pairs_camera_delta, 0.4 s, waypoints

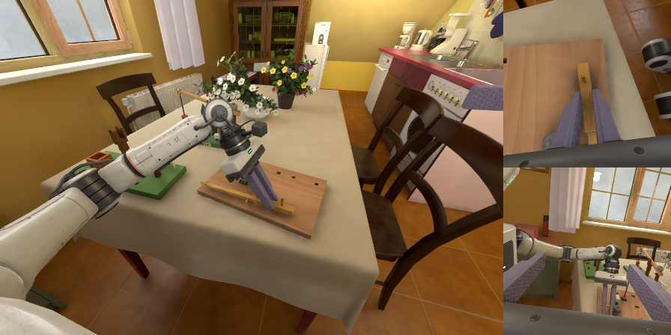R 225 -38 156, -92 -17 35, 38 -55 74, 128. L 51 90 507, 48 81 34, -40 55 -74, 17. Base. Camera 418, 0 -80 -60

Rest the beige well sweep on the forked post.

R: position x=+0 y=+0 z=+0 | L: position x=-40 y=-55 z=-19 rotation rx=-0.1 ry=+0.0 rz=-0.3 grip=-8 | base forward=+0 left=+0 turn_left=+0.0
